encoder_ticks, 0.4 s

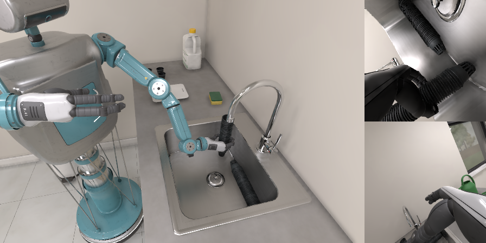R joints 63 50 -27 127 -107 54 -91, 452 -97 1357, 6 95 -31, 99 -2 15, 96, tips 15 -12 123, 21 106 124, 4 106 125. L joints 69 11 -136 40 -157 76 -122, 595 403 876, 2 98 -21, -100 1 -1, 51, tips 15 -12 124, 21 -78 125, 4 -79 126. Torso joints 383. Camera 792 -307 1589, -41 64 -65, 85 53 -1
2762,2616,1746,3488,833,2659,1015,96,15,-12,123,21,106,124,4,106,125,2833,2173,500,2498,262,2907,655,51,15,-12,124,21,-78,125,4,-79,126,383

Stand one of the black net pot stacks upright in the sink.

2763,2616,1745,3487,833,2659,1015,96,15,-12,123,21,106,124,4,106,125,2814,2159,501,2457,263,2889,652,51,15,-11,124,21,-79,125,4,-80,126,383
